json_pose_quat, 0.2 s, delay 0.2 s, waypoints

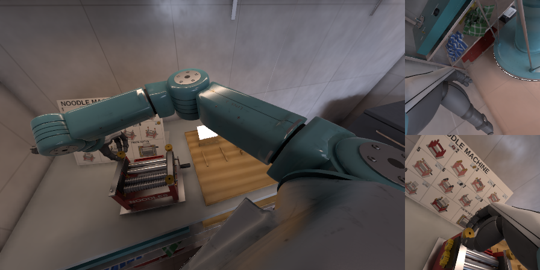R 552 -28 972, 0 0 -100, 71 -70 0, 23, tips 13 27 125, 24 64 126, 6 66 126. L 25 337 610, -38 27 -89, -88 21 43, 96, tips 15 12 123, 21 -106 124, 4 -106 125. Base. Head -41 45. Camera 133 -54 1358, 54 -47 -70, -66 -75 0
{"right": {"position": [0.552, -0.028, 0.972], "rotation": [0.001, -0.923, -0.386, 0.001], "gripper": 0.023, "thumb": [0.013, 0.027, 0.125], "index": [0.024, 0.064, 0.126], "middle": [0.006, 0.066, 0.126]}, "left": {"position": [0.025, 0.337, 0.610], "rotation": [0.071, 0.587, -0.774, -0.227], "gripper": 0.096, "thumb": [0.015, 0.012, 0.123], "index": [0.021, -0.106, 0.124], "middle": [0.004, -0.106, 0.125]}, "base": [0.000, 0.000, 0.000], "head": [-0.720, 0.778]}

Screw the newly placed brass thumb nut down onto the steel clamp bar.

{"right": {"position": [0.552, -0.029, 0.972], "rotation": [0.001, -0.921, -0.389, 0.000], "gripper": 0.036, "thumb": [0.014, 0.022, 0.124], "index": [0.024, 0.072, 0.126], "middle": [0.006, 0.072, 0.125]}, "left": {"position": [0.025, 0.336, 0.610], "rotation": [0.069, 0.586, -0.776, -0.221]}, "head": [-0.718, 0.777]}
